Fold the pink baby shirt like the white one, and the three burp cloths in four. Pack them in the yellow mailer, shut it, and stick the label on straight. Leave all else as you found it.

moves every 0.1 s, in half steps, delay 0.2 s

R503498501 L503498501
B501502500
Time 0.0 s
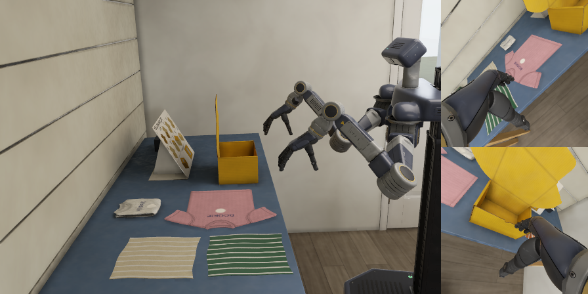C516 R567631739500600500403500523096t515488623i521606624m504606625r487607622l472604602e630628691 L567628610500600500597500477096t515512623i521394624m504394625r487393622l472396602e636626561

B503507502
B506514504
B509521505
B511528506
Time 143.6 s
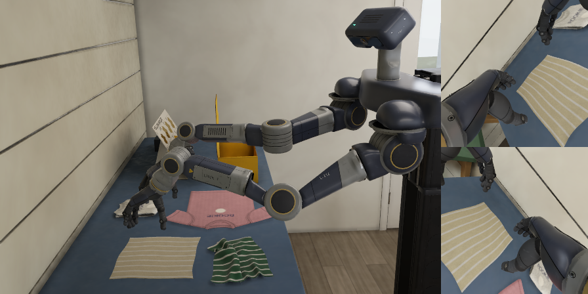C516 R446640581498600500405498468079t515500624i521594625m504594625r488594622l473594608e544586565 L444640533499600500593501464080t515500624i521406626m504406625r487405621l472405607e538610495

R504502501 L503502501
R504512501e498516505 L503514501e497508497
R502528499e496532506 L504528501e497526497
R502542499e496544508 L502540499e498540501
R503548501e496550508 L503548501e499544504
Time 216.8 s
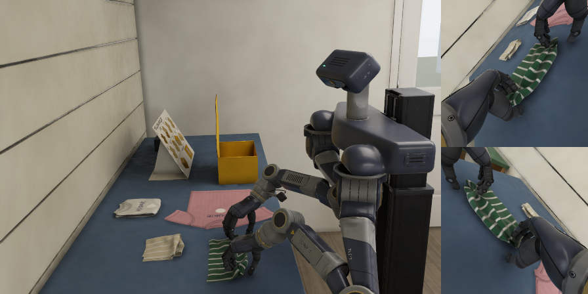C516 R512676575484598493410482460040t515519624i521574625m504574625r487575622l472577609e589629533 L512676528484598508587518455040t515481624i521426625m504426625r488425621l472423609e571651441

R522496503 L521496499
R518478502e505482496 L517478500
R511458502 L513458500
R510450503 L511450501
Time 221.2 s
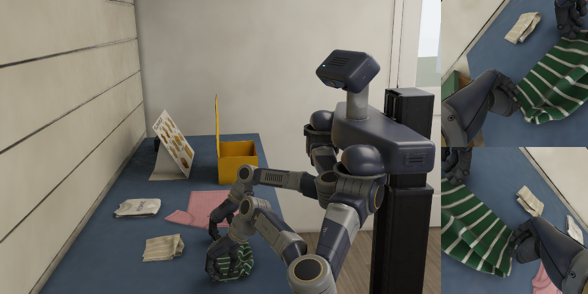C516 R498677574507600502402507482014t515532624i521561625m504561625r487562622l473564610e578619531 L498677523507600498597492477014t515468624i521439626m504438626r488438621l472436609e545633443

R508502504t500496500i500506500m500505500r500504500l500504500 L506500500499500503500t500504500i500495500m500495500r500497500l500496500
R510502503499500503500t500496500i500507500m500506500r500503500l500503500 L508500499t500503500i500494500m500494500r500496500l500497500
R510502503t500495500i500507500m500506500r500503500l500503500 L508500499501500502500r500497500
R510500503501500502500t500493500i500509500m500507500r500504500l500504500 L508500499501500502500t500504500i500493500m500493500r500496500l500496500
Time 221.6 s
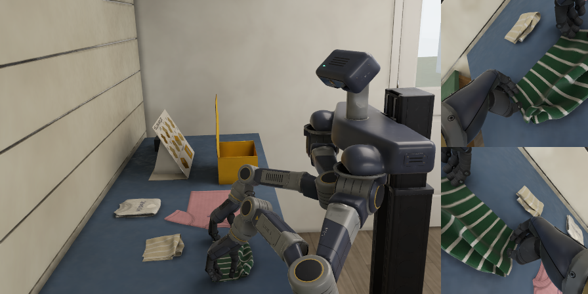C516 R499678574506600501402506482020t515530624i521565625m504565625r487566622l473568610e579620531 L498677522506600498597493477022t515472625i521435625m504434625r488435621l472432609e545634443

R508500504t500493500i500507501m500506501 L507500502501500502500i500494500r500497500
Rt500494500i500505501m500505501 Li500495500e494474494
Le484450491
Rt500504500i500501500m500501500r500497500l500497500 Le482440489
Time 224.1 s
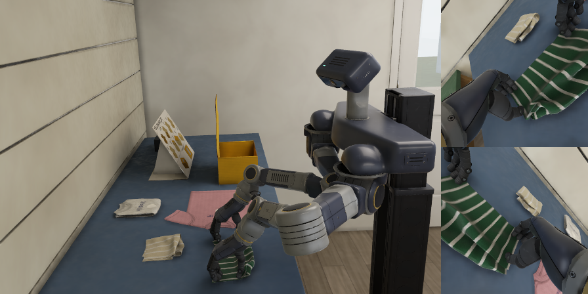C516 R502678574503600501402503482036t515524624i521574625m504575625r487572622l472574609e582621531 L501677522504600499597496476041t515481625i521425625m504425625r488424622l472422609e538599443

R510500503t499488501r500508500l500508500 L509500501i500494500e504514494
Rt500488500i500506500 Li500494500m500495500e504518494
Rt500491500i500505500m500502500 Le508532491
Rm500502500 Le509540490
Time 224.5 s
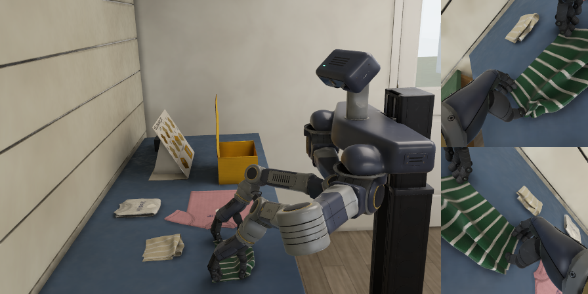C516 R503677575503600501402504482046t515517624i521578626m504579625r487579622l472582609e584622532 L502677521503600499597497476051t515486624i521419625m504419625r488420622l472418609e539602441

R503502501t500492500i501506500m500505500r500503500l500503500 L502500499t500503500i500496500m501496501r500497500l500497500e512542492
R505502502i501507500m500506500 L504500501
R508502504t500490500i501509499m500508500r500505500l500505500 L506498500t500506500i500494500m500493501r500495500l501497500
R508502504t500490500i500508499m500507500 L507500502i500496500m500494500r500496500l501497500
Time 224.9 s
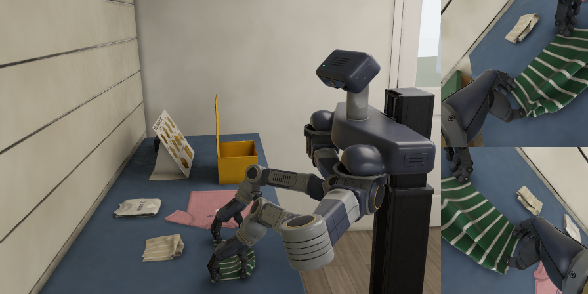C516 R503677575503600501402504482054t515512624i521581625m504581625r487582622l472584609e584622532 L502677521503600500597497476055t515487624i521416625m504417625r488418622l472416609e542609439

R507502502499500503500t500489499i500509499m500508500r500505500l500504499 L509500501t500506500m500493500r500495500l501497500
R507502502i500507500m500507501 L508500499m500494500r500496500
R510502503t500493499i500503500m500509500r500505500l500503499 L508500499t500505500i500498500m500493500r500495500l499495498
R510502503t500497500i500499501m500508500l501501500 L506500500
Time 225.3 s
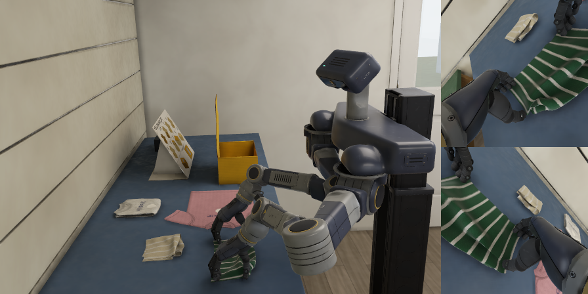C516 R504678575502600501402503482073t515501624i521591624m504588625r487587622l472589609e585623532 L504677521503600499597497476067t515493625i521411625m504410625r488413622l473412609e542609439

R507502502t500500501i500500501m500509500r500505500l501503499 L506500500t500505500i500495500m499493499r500495500l499494498
R507500502t500503501m500507501l500504499 L506500500499500503500
R507500502t500500501i500504500m500508500r500505500l499506498 L508500499t500505500i500495500m499494499r500495500l500493497
R507502502 L509500501t500504500m500499500l500496498
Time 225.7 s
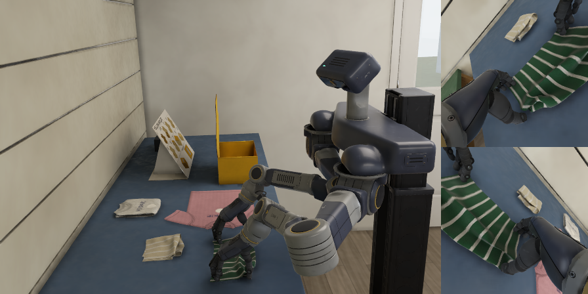C516 R506678575502600501402502482083t515497624i521593625m504597625r487592622l473592608e587623532 L505677521503600499597497476078t515498625i521408625m504403625r488407622l472408608e543609439

R508494504 L507492502m500502501
R505472502m501503500e499492498 L505474502m500504501
R503458501t500505501i500497501m500497501r501497500l500497501e497492499 L503472501
R503472501t500510501i499494501m500494501
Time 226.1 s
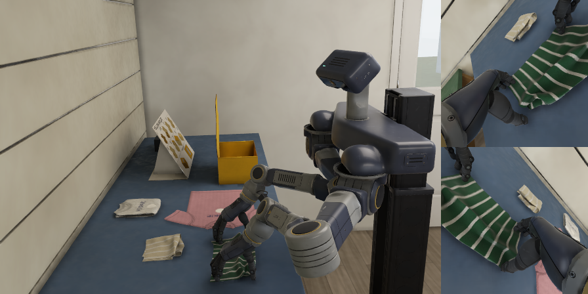C516 R507676575502600501402502482088t515497625i521597625m504603625r487596622l472597606e587622531 L506676521502600499597498476085t515503625i521404625m504402625r488404622l473406607e543608438

Rt500499500i499500500m500498501r500501500l500501500
R501498502t500497499m500499500r500500499l500501500
Rt500494499m500497500r500503500l500503499
hold
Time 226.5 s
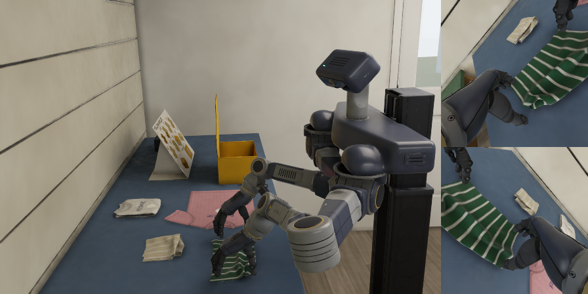C516 R507672575502600501402503482081t515501625i521594626m504600626r488595622l472596607e587622531 L506673520502600499597498476084t515503625i521404625m504403625r488404622l473406607e544607438

Rt500501500i501499500m500499500r500498500l500499500 Lt500499500i500501500m500502500r500502500l500503501
R498500501501498502500t500510500i501491500m500492500r500489500l501491503 L498500505t500491500i500510500m500510500r500510500l500506502
R492502501499496503500t500511500i500489500m500488500r500489500 L492500509501504502500t500489500i500512500m500512500r500512500l499506501
R488504502499494503500t500511500i500489500m500488500r500495500l500491502 L491500510501506502500t500489500i500511500m500511500r500510500l499503500
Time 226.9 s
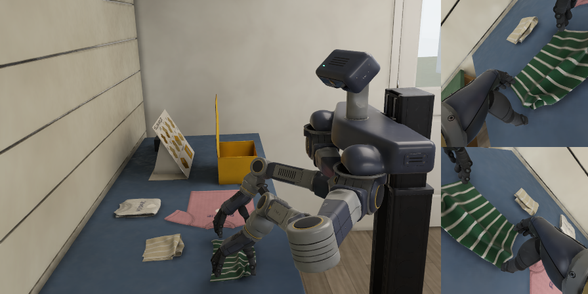C516 R507672575502600501402502482082t515499625i521595626m504597626r488595622l472596607e587622531 L506673521502600499597498476082t515502625i521405625m504405625r488405622l473409608e543607438

R487504500499492503500t500501500i500499500m500500499r500497500l500497501 L489500510501506502500t500497500i500505500m500505500l499500499
R489502499499492503500t500506500i500497500m500499500r500496500l500497500 L489500510501506502500t500497500m500503500r500502500l499498499
R490502501499494503500t500502500m500497500 L491498510501506502500t500500499m500501500r500504500l499500498
R490502501499494503500i500498500m500497500r500495500l500496500 L491498510501506502500t500495500i500503500m500502500r500506500l499503498
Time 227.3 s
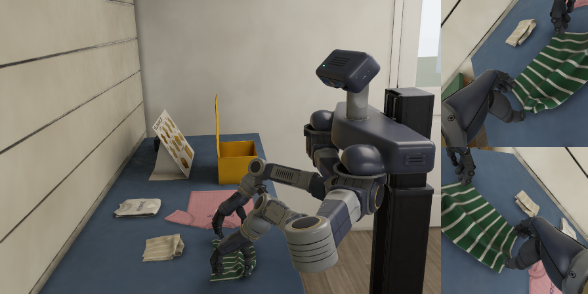C516 R504672575501600500403501477062t515509625i521585626m504587625r488586622l473587609e583624532 L503674522501600500596499473060t515492625i521417626m504417625r488416622l473417611e542607439

R489502499499494503500t500499500r500499500 L489500510501506502500t500501500i500501500m500501500r500501500l499497498
R487502500501494502500t500502500i500499500m500499500r500496500l500496500 L489500510501506502500t500499500m501500500r500497500l500496499
R488504502501494502500t500507500i500496500m500498500 L489500510501506504500i500499500m500499500
R488504502499494503500t500500499i500499500m500499500r500501500l500501500 L489500510501506504500t500499500r500498500
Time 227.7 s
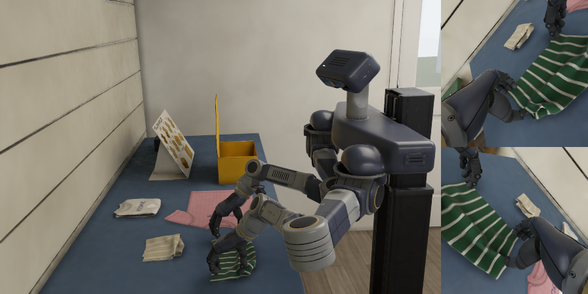C516 R501673575499600500404499473058t515511625i521583626m504585625r488581622l473583609e580625532 L501674524500600500595500468056t515490624i521419626m504418625r488420622l472417609e541608440

R489502499499494503500t500498500m500499500r500504500l500504500 L491500510501506502500e494496502
R494510500499496503500e494504500 L494508508e495500504
R498522501l500502500e497508503 L499518504e497512503
R501524502e499510503 L503520501e500516500
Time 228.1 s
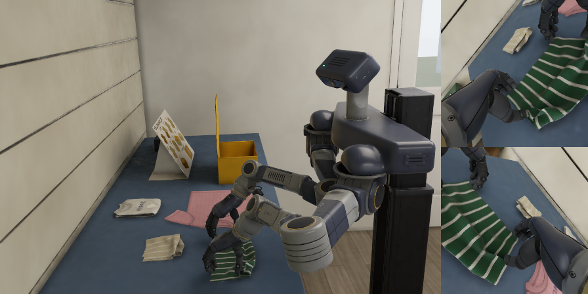C516 R498674574498600500405498468055t515512624i521581626m504583625r488582622l473584609e577626533 L498674526498600501593502464056t515489624i521418626m504417625r488417622l473415609e540608440

R503516501 L503514501e500512500
R503508501 L500506500e500506500
Rt500501500i500498500m500498500r500498500l500499500 L500506500t500498500i500502500m500502500r500502500l500502500e500504500
Rt501504500m500499500r500494500l500494500 L498506501t500496500m500501500r500506500l500506500
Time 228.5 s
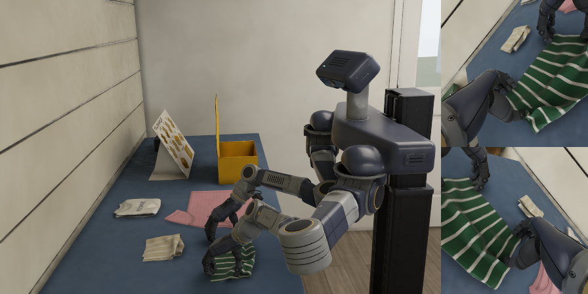C516 R498677574497600499405497468056t515511625i521582626m504583625r488583622l473585609e578627533 L498677526498600501593502464056t515489624i521418626m504417625r488417622l473415609e540610441

R498508501t501509500i500495500m500498500 L496506501t500499500i500501500r500502500l500503500
R496506501t501515498i500493499m500497499r500495500l500495500 L496506501501500502500t500497500i500501500m500501500r500505500l500505500
R494506500m500496499 L494506502t501492500i500503500m500502500
Rt501513498i500494499m500495499r500496500l500496500 L494506502t501494500i500505500m500505500r500503500l500502500
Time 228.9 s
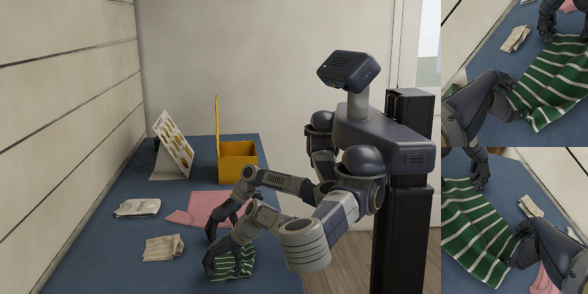C516 R498677574498600500405498468051t514513624i521578626m504581625r488578622l473579609e577627533 L498677526499600501593502464055t515490624i521420626m504419625r488421622l473419609e539610441

R496506501t501508499i500495500m500495500r500495500l500495500 L494506502i500505500m500505500r500502500l500502500
R496504501t501506500i500495500m500495500r500495500l500495500 L494506502t501494500i500504500m500505500r500502500
R496504499t501505500i500496500m500496500r500496500l500496500 L494506502i500504500m500505500r500503500l500503500
R496504499t500505500i500496499m500496500r500496500l500496500 L494506502501500504500m500504500r500503500l500503500
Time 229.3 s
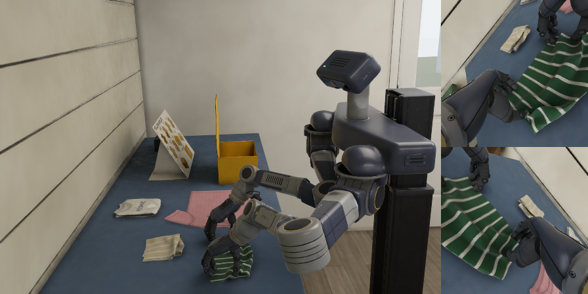C516 R497678574498600499405497468029t515528622i521571625m504575624r488573622l473574609e576628534 L497677527499600501593501464049t515488624i521425626m504424625r488424622l473423609e539609441

R498504501t500505499i500496499m500496500r500496500l500496500 L494506502t500492500i500504500m500504500r500504500l500504500
R496504501499500503500i500496499m500496500r500496500l500496500 L496506501t501497500i500501500m500501500r500506500l500506500
R496504499t500503500i500497500m500496500r500496500l500497500 L496506501t501492499i500504499m500502499r500506500l500506500
R496502499t500502500i500497500l500497500 L494506502t501487499i500506499m500503499r500505500l500505500
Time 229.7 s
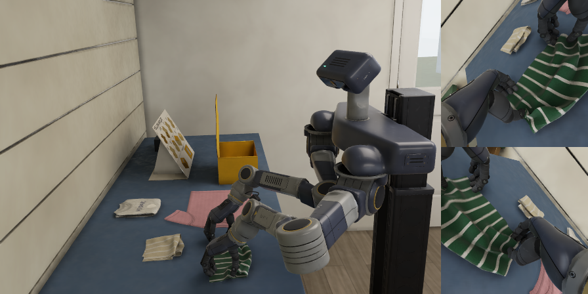C516 R496678574497600499405497468018t516534622i521566624m504570624r488568622l473569609e576628534 L495677527498600501593502463042t514486624i521429626m504429625r488429622l473427609e539610442

Rt500502500m500498500r500498500 L495506504501500504500t501485498i500507498m500504499
R498502501t500502500i500497500m500498500r500497500l500497500 L497506503t501487499i500506499r500502500l500502500
Rt500500501i500499500 Lt501491499i500505500m500504500r500503500l500503500
Rt500497501l500498500 L500504500t500505502i500496502m500499501r500501500l500501500
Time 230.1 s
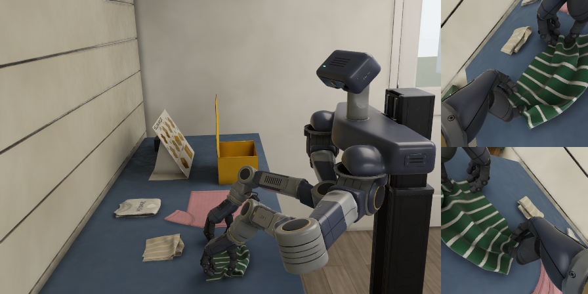C516 R495678573496600499405496468013t516536621i521563624m504567624r488564622l473566609e576628534 L494677528497600502593503463026t515475623i521435624m504432624r488434622l473433609e538610442

Rt500496502i500501501r500498500l500498500 Lt500504502i500496501m500499501
Rt500495502m500500501 Lt500499501i500500499m500501500r500502500l500502500
Rt500495502i500501501 Lt500504501i500501500m501500500r500498500l500498500
Rr500499500l500499500 Lt500503501i500498500m501500500r500496500l500496500
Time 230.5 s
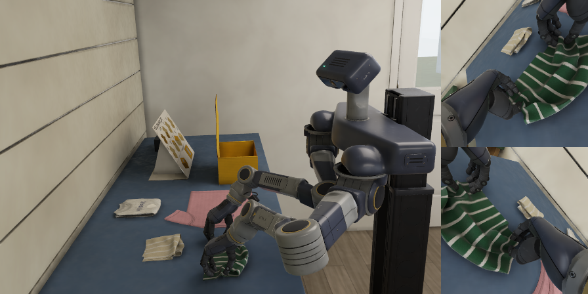C516 R494678573496600499405496468013t516536622i521563625m504565624r488561622l472563609e576628534 L494677528497600502593504463023t515471623i521434625m504432625r488436622l472434609e538611442

Rm500499500r500499500l500498500 Li500497501m500499500l500495500
Rr500499500 Li500500501m499501500r500499500l500499500
R501504502l500500499 L500506500t500501501i500501500m499500500r500505500l500505500
R499504503t499495502m500499500r500504500l500504500 L498506501t500503501i500501500r500503500l500503500
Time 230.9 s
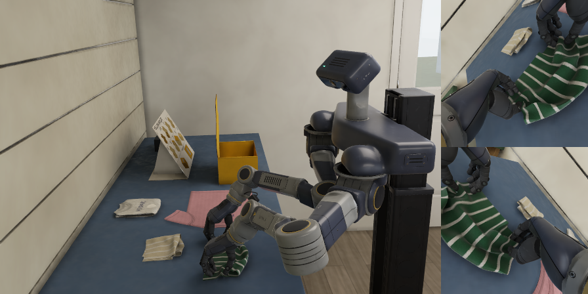C516 R494678573496600499405496468014t516535623i521563625m504565625r488560622l472562609e576628534 L494677528497600502593504463023t515471623i521433625m504433625r488433622l472431609e538611442

R498504501501500502500t500498501i500498500r500499500l500500501 L496506501t500499501i500503500m500504500r500502500l500502500
R498506501t500503499i500496499m500498499l500499500 L496506501501498502500t500501501i500501500m501500500r500503500l500503500
R496506501498500501500t501509497i500493498m500497499l500497500 L496506501t500495499i500503499m500501499
R494506500498500501500t501509497m500497499r500498500 L495508504501500502500t500496500i500505500m500504500r500504500l500503500
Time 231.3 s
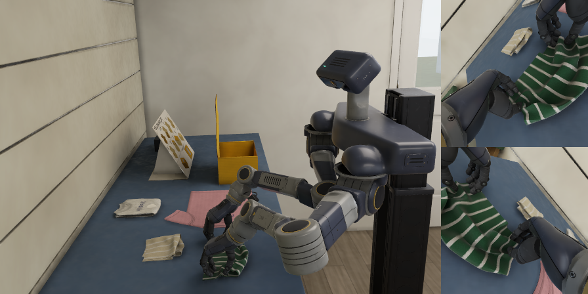C516 R494678573495600499405495468014t515534623i521563625m504564625r488561622l472563610e576628534 L494677528497600502593504463022t515472624i521436626m504435625r488436622l472434609e538611442

R496504499499500503500l500499500 L495508504499500504500m500504500l500502500
R498502501t500504499 L496506501t500498501m500504501r500503500l500503500
R498502501499500503500l500499500 L498506501501500504500t500498501i500504500m500504500r500503500l500503500
R500502500499500504500m500499500 Lt500497501i500505500m500505500r500504500l500504500
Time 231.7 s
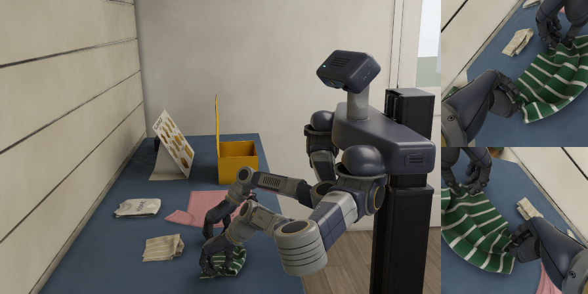C516 R493678573494600498405494468004t516541621i521558624m504561624r488558622l472561609e575629534 L493677528495600502593506464014t515468624i521440626m504438625r488440622l472438609e538612442

L500508500501500502500t500496500i500506500m500505500r500506500l500505500
Rt500502500i500497500r500499500l500499500 Lt500495500i500506500m500505500r500506500l500505500
R501502502 Lt501495500i500506499m500505500r500506500l501505500
Rt500503500m500499500 Li500507498m500505500r500506500l501505500
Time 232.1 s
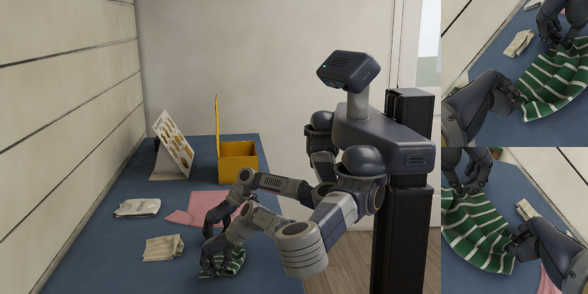C516 R493678572492600498406492468002t516542621i521558624m504560624r488558622l472560609e576629534 L492677529493600503593507464005t514464624i521446626m504443625r488446622l472443609e538612442

R501502502i499496499m500498500r500498500l500499500 L502506499t501500500m500506500l500505500
R501500502t500504499 Lm500507499l500504500
Rm500498500l500498500 Lt500497499i500502499m500503498
R501500502t500505499i500495499m500498500r500499500 L503504501t501491498i499503499m501502498
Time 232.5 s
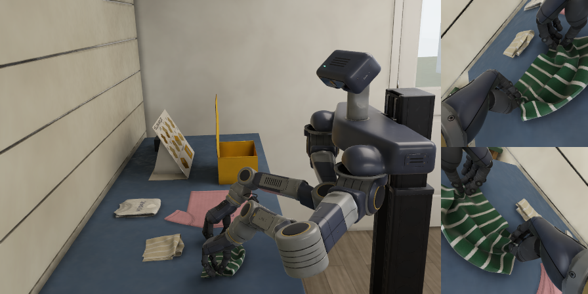C516 R492678572492600498406492468001t516542622i521557625m504560624r488556622l472559609e576629534 L492677528493600503593508464001t515464625i521449625m504447627r488452622l472450609e538612442

R503496501 L504502501t501486496i499505498m501503497
R503492503m500498499r500499500l500499500 L502498499t502484495i499507497m501505498
R501488502t500506498i500494498m500497499r500498500l500498500 L502492499i499508497
R501486502 L503486501m500505498e499484498
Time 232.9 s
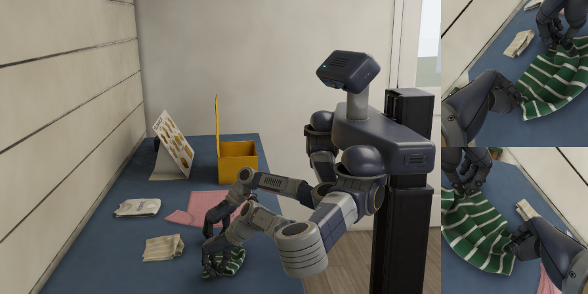C516 R492677572493600498405492468000t516543622i521557625m504558625r488555622l472557609e576629534 L492677528493600503593507464000t515462624i521448626m504447626r488453622l472451609e539612442

R503484501 L503482501
R503482503i500493498e497484497 L503482503
R501480502 L501480502
R496476501 L496476501
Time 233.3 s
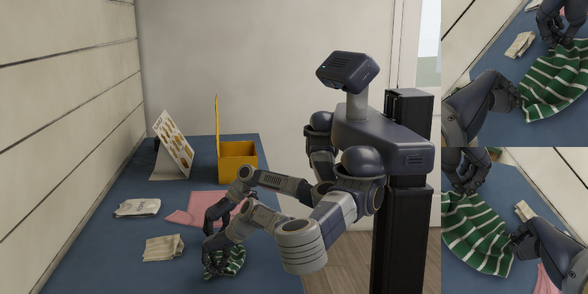C516 R492675572492600498406492468000t516543622i521557625m504557624r488553622l472555609e576628534 L492675528493600503593507464000t515461624i521448626m504448626r488453622l472451609e538610442

R496474501r500499500l500499500 L494474502
R497472503t500507498m500498500 L494472502
R495472504 L496472501
R494474502 L496472501
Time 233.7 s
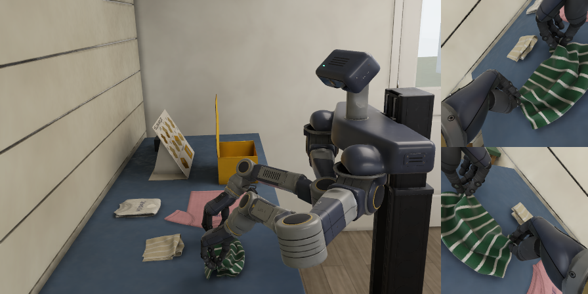C516 R492669573492600498406492468000t516542622i522557625m504557624r488553622l472555609e574624533 L491669528493600503593507464000t515461624i521448626m504448626r488453622l472451609e538605442

R498482501i499492497m500497499r500499500l500499500 L498482501
Rt500508497
L501498502
hold
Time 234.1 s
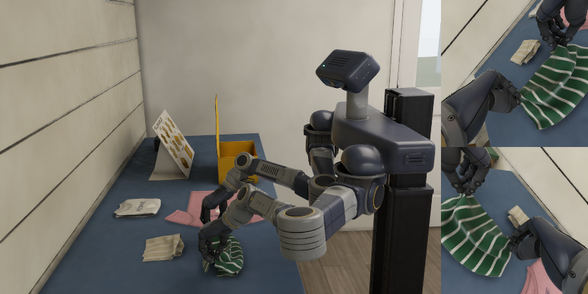C516 R490665573492600498405492468000t516543623i521557625m504556625r488552622l472554609e573622533 L490664528493600503593507464000t515461624i521448626m504448626r488453622l472451609e539603442

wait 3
R501500502 L501500502
hold
hold
R499480503 L499480503e499478504
R496462501499500498500e483472500 L494462502499500498500
R494454500e481464500 L492454503
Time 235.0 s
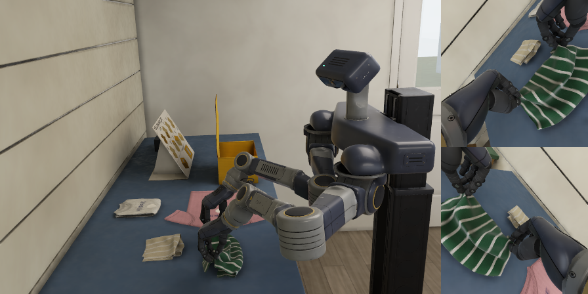C516 R490665573493600498405492468000t516543623i521557625m504556625r488551622l472553609e573622533 L490664528493600503593507464000t515461624i521448626m504448626r488453622l472451609e539603442

R490454501501500497500 L491454503499500498500
R489456499 L489456504499500498500
R487456500501500497500 L486456503499500498500e496496506
R485456501 L486456503499500498500e493510504
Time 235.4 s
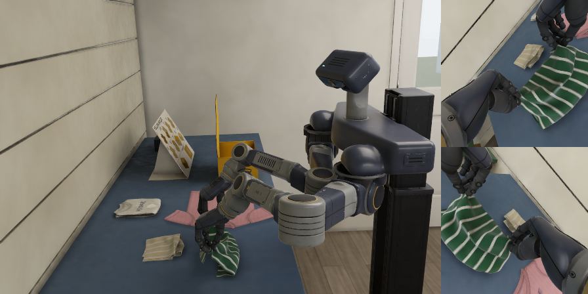C516 R488655572494600498405494468000t516543623i521557625m504556625r488551622l472553609e569615533 L487654529495600502593506464000t515461624i521448626m504448626r488453622l472451609e539594443

R485456501499500498500 L484456503499500496500e492500507
R484458501501500497500 L480458503
R480460503501500497500 L478460503
R477460501 L478462503497500499500e485504512
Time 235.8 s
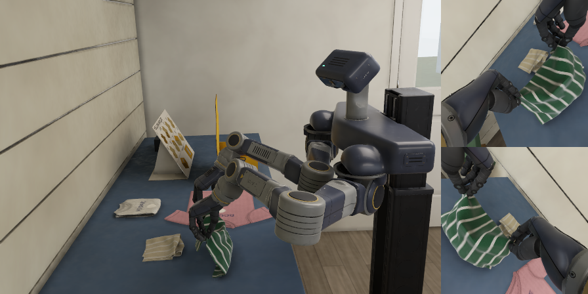C516 R485645572496600499405496468000t516543623i521557625m504556625r488551622l472553609e564609534 L484645529497600502593504464000t515461624i521448626m504448626r488453622l472451609e537594444

R475462500499500498500 L476462504e481514513
R473464503501500497500 L473464503499500496500e482508515
R472466503 L472466503e484496516
R469468502499500498500 L470468504499500498500e485488518
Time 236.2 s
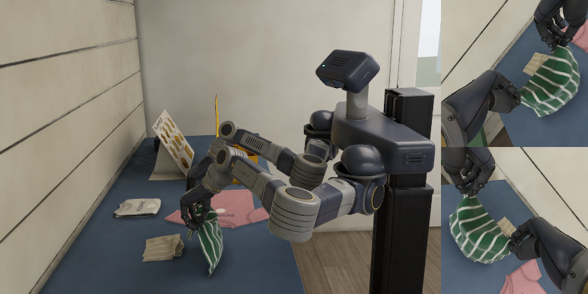C516 R479637572498600499405498468000t516543623i521557625m504556625r488551622l472553609e559604536 L478637529498600501593502464000t515461624i521448626m504448626r488453622l472451609e534594447

R473474503499500498500 L472474503
R499496503 L496496501
R526520502 L525518500
R540530499 L540530499
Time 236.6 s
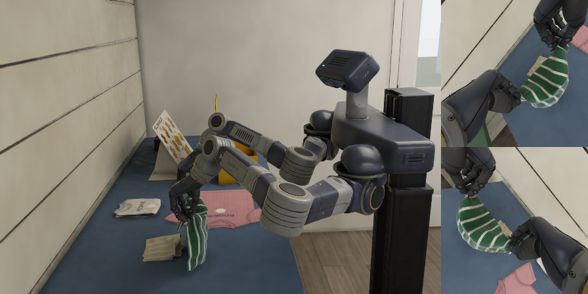C516 R473631573500600500405500468000t516543623i521557625m504556625r488551622l472553609e554602538 L472631529500600501593500464000t515461624i521448626m504448626r488453622l472451609e532593449

R540530499e526516489 L542530500
R537530502501498497500e524510490 L537530502499502498500
R532528502 L532528502499502496500
R532528502501498497500 L530526502497502497500e506500494
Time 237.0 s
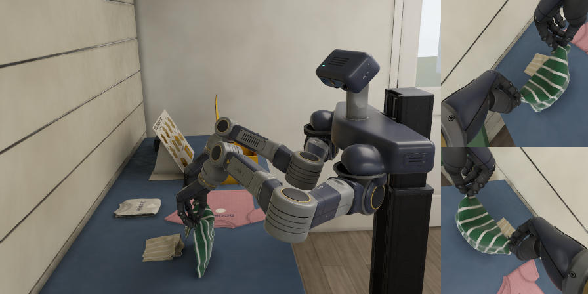C516 R480637572499600500405499468000t516543623i521557625m504556625r488551622l472553609e559605536 L479637529499600501593501464000t515461624i521448626m504448626r488453622l472451609e534595447

R532528502501498496500 L532528502497502497500
R532526502501496496500 L532526502499502496500
R532526500501496497500 L532526502499504496500
R532528500501498497500 L530526502499504496500
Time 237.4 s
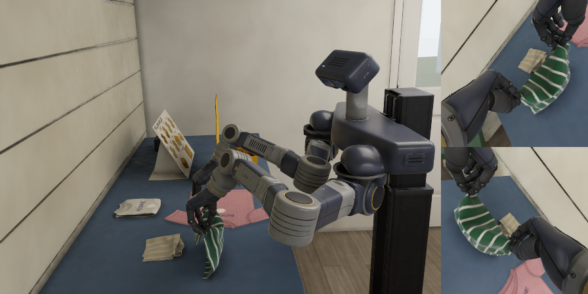C516 R487644572502600501406502466000t516543623i521557625m504556625r488551622l472553609e565608533 L486644529502600499593498462000t515461624i521448626m504448626r488453622l472451609e536597445

R532528502501498496500 L532528502
R532528502501498496500 L532528502499502496500
R532528502501498497500 L532526502
R530526502501496497500e522510497 L532526502499502496500e507506496
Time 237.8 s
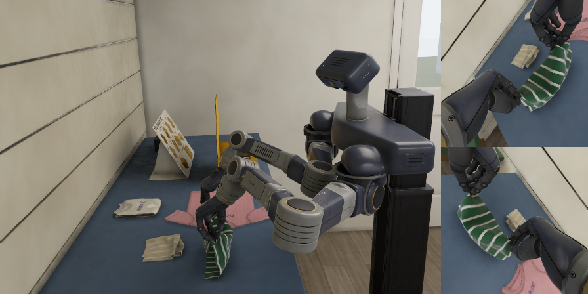C516 R494650572505600502407505464000t516543623i521557625m504556625r488551622l472553609e570612532 L493650529505600498592495460000t515461624i521448626m504448626r488453622l472451609e537600443

R530526500e520508497 L532526502497504497500
R532528500501498496500e522512497 L532526502
R530526502501498496500e518514498 L530526502499502498500
R520514502e512508498 L518516502499502498500
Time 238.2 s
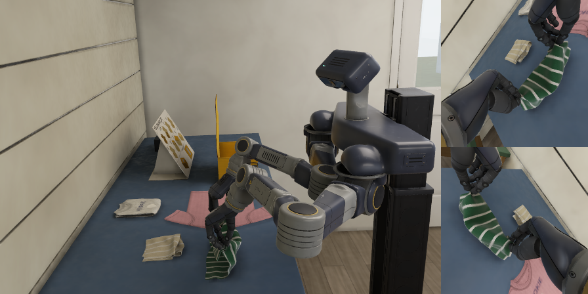C516 R501656572506600503408507462000t516543623i521557625m504556625r488551622l472553609e575615531 L500656529507600497591492458000t515461624i521448626m504448626r488453622l472451609e538602442

L507504502
hold
hold
hold
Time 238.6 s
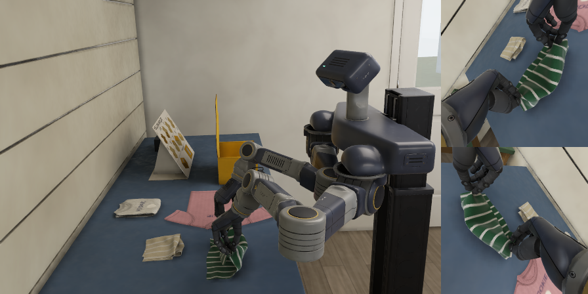C516 R504659572508600503408509462000t516543623i521557625m504556625r488551622l472553609e577616531 L503659529508600496590491457000t515461624i521448626m504448626r488453622l472451609e539603442

hold
Le497538499
Le498576501
Le498588507
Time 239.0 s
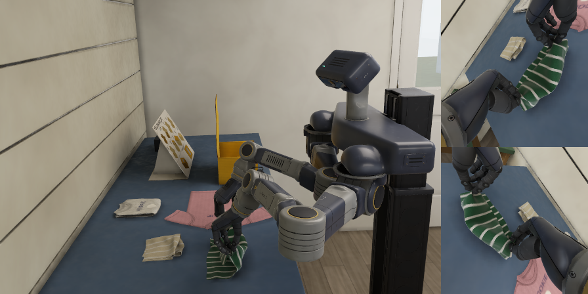C516 R504659572508600503408509462000t516543623i521557625m504556625r488551622l472553609e577616531 L503659529508600496590491457000t515461624i521448626m504448626r488453622l472451609e539603442

Le500590513
Le501588521
Le503584527
Le504580530
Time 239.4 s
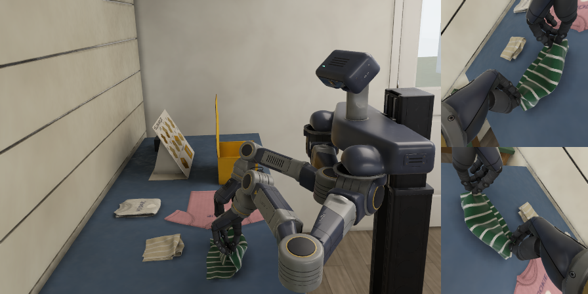C516 R504659572508600503408509462000t516543623i521557625m504556625r488551622l472553609e577616531 L503659528508600497590491458000t515461624i521448626m504448626r488453622l472451609e539625444

Le505578534
Le505574540
Le507570544
Le508564548
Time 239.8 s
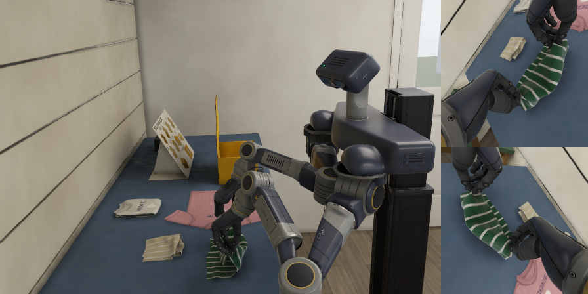C516 R504659572508600503408509462000t516543623i521557625m504556625r488551622l472553609e577616531 L503659528508600497590492458000t515461624i521448626m504448626r488453622l472451609e540642452

Le509558550
Le509554552
Le510550554
Le510544554
